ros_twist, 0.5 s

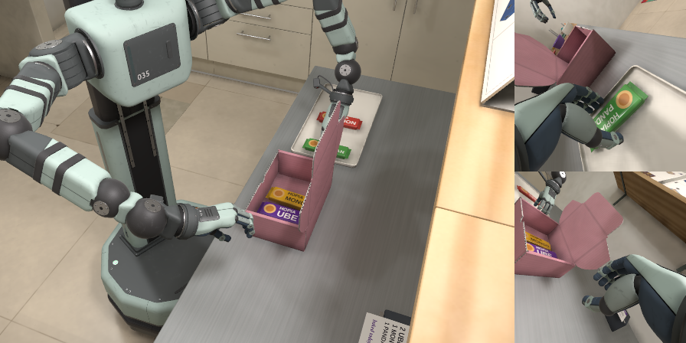R 599 -133 988, 17 40 -90, 33 84 43, 30, tips 13 18 104, 18 60 105, 3 60 105, -10 61 102. L 429 334 850, 0 0 -100, -46 89 -1, 56, tips 13 -5 104, 18 -74 105, 4 -74 105, -11 -74 102. Base. Camera 1127 -528 1779, -55 47 -69, 66 75 -1

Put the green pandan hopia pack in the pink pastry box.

right_twist: {linear: {x: 0.000, y: 0.000, z: 0.000}, angular: {x: 0.00, y: 0.00, z: 0.00}}
right_gripper: {position: 0.030}
right_thumb: {thumb_x: 0.000, thumb_y: 0.000, thumb_z: 0.000}
right_index: {index_x: 0.000, index_y: 0.000, index_z: 0.000}
right_middle: {middle_x: 0.000, middle_y: 0.000, middle_z: 0.000}
right_ring: {ring_x: 0.000, ring_y: 0.000, ring_z: 0.000}
left_twist: {linear: {x: -0.005, y: 0.011, z: -0.020}, angular: {x: 0.00, y: 0.00, z: 0.00}}
left_gripper: {position: 0.056}
left_thumb: {thumb_x: 0.000, thumb_y: 0.000, thumb_z: 0.000}
left_index: {index_x: 0.000, index_y: 0.000, index_z: 0.000}
left_middle: {middle_x: 0.000, middle_y: 0.000, middle_z: 0.000}
left_ring: {ring_x: 0.000, ring_y: 0.000, ring_z: 0.000}
cmd_vel: {linear: {x: 0.000, y: 0.000}, angular: {z: 0.000}}
